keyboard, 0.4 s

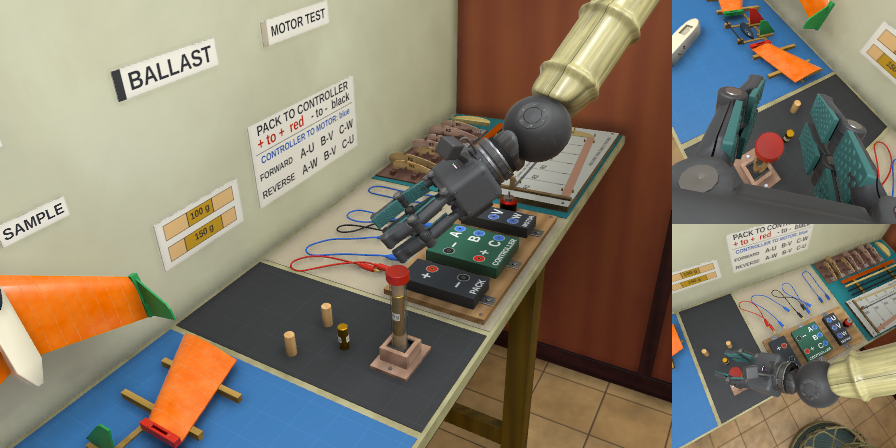R 47 429 734, -83 53 -14, -17 0 99, 46. Camera 1518, -4 49 87, 100 8 0

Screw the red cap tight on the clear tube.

> a1 r31 i14 q9 z3
